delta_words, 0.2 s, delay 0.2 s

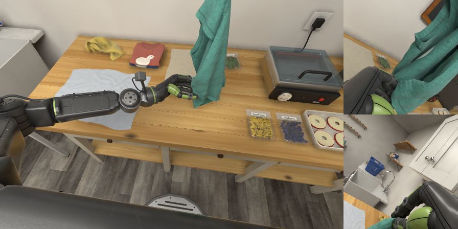R 126 135 433, -59 79 19, -75 -62 24, 0, tips 15 41 125, 23 52 126, 8 52 126, -12 47 121, -28 49 109. L 81 416 374, 96 18 -20, -21 0 -98, 34, tips 15 -22 125, 21 -71 125, 4 -72 125, -12 -72 122, -28 -74 110. Base. Head 8 56. Camera 1427, 0 83 55, 100 0 0

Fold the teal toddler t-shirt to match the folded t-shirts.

R right 0t507546472i495474487m497486492r500501500l500501500 L right 1 down 2 away 10 tipaway 1 tipleft 5 open 1t500499500i500500500m500500500r500500500l500499500 E499500
